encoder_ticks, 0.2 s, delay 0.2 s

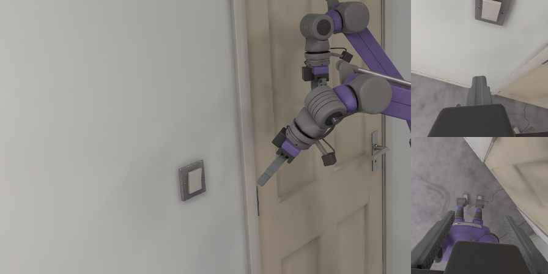R joints -19 13 28 -3 82 19, 342 -72 1296, 0 0 -100, 0 -100 0, 80. L joints 17 7 61 39 59 -54, 541 207 1223, 54 -37 -75, -44 -89 12, 0. Torso joints 265. Camera 714 1571 1701, -3 -97 -26, -100 6 -8
1837,2199,2367,2016,2975,2260,80,2237,2128,2741,2495,2718,1439,0,265

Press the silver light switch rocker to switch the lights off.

1838,2200,2367,2016,2976,2260,80,2208,2167,2842,2685,2677,1260,0,265
